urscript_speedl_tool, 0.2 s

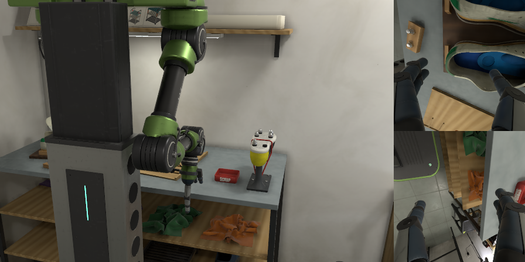R -10 637 1286, 10 93 36, 26 -37 89, 126, tips 0 -75 146, 12 74 147, -12 74 147. L -634 579 1854, -2 98 -19, 10 19 98, 116, tips 0 67 145, 12 -66 147, -12 -66 146. Base. Camera 1498, 0 29 96, 100 -1 0

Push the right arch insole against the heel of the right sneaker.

speedl(in_tool([0.000, 0.000, 0.000, 0.00, 0.00, 0.00]), a=5) # right
rq_move(0) # right
set_thumb([0.000, 0.000, 0.000]) # right
set_index([0.000, 0.000, 0.000]) # right
set_middle([0.000, 0.000, 0.000]) # right
speedl(in_tool([0.007, 0.029, 0.116, 0.11, -0.01, 0.00]), a=5) # left
rq_move(20) # left
set_thumb([0.000, 0.000, 0.000]) # left
set_index([0.000, 0.000, 0.000]) # left
set_middle([0.000, 0.000, 0.000]) # left
set_base([0.000, 0.000, 0.00])
